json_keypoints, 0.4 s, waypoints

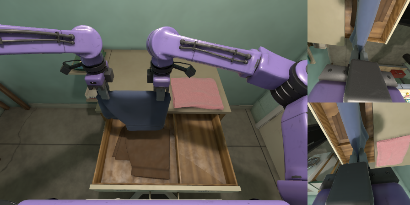R 462 -24 1073, -6 0 -100, 100 -3 -6, 10. L 468 182 1073, -6 0 -100, -100 3 6, 9. Base. Head 0 55. Camera 122 0 1514, 57 0 -82, 0 -100 0
{"right": {"points": [469.6, -24.1, 1192.7, 447.5, -23.9, 1073.8, 477.1, -24.9, 1072.0]}, "left": {"points": [475.5, 181.3, 1192.3, 454.0, 182.2, 1073.4, 482.5, 181.4, 1071.7]}, "base": [0.0, 0.0, 0.000], "head": [0.002, 0.960]}

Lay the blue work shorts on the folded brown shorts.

{"right": {"points": [341.5, -52.0, 1126.3, 295.7, -49.2, 1014.7, 320.2, -50.7, 1007.5]}, "left": {"points": [351.3, 153.8, 1125.3, 306.5, 156.5, 1013.4, 329.6, 155.4, 1006.7]}}
